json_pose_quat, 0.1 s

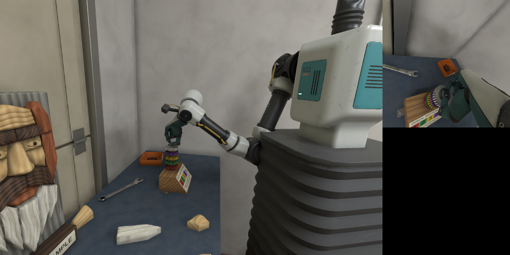R 442 -287 1018, 2 2 -100, 46 -89 -1, 12, tips 17 27 106, 17 65 108, 6 44 64, -10 43 56, -22 41 51. Base. Camera 494 480 1275, -17 -96 -23, -99 16 4
{"arm": {"position": [0.442, -0.287, 1.018], "rotation": [0.008, -0.971, -0.238, -0.012], "gripper": 0.012, "thumb": [0.017, 0.027, 0.106], "index": [0.017, 0.065, 0.108], "middle": [0.006, 0.044, 0.064], "ring": [-0.010, 0.043, 0.056], "little": [-0.022, 0.041, 0.051]}, "base": [0.000, 0.000, 0.000]}

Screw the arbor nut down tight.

{"arm": {"position": [0.442, -0.288, 1.018], "rotation": [0.005, -0.887, -0.462, -0.003], "thumb": [0.018, 0.028, 0.106], "index": [0.018, 0.067, 0.108], "middle": [0.006, 0.043, 0.073], "ring": [-0.010, 0.041, 0.060], "little": [-0.022, 0.040, 0.055]}}
